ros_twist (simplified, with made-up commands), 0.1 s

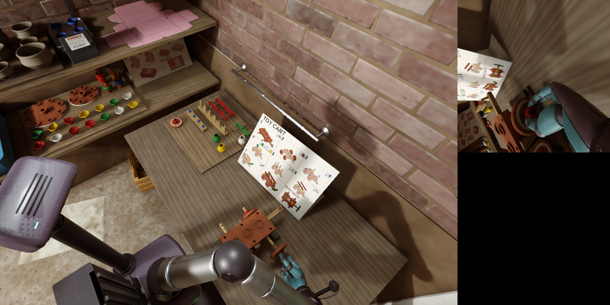R 452 -192 895, 1 100 -1, 47 -1 -88, 19, tips 15 28 124, 23 63 125, 6 63 125, -10 43 56, -22 42 51. Base. Camera 164 -252 1865, 34 48 -81, 81 -59 -1

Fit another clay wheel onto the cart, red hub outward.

twist: {linear: {x: -0.001, y: 0.037, z: -0.004}, angular: {x: 0.00, y: 0.00, z: 0.00}}
gripper: {position: 0.005}
thumb: {thumb_x: 0.000, thumb_y: 0.000, thumb_z: 0.000}
index: {index_x: 0.000, index_y: 0.000, index_z: 0.000}
middle: {middle_x: 0.000, middle_y: 0.000, middle_z: 0.000}
ring: {ring_x: 0.000, ring_y: 0.000, ring_z: 0.000}
little: {little_x: 0.000, little_y: 0.000, little_z: 0.000}
cmd_vel: {linear: {x: 0.000, y: 0.000}, angular: {z: 0.00}}
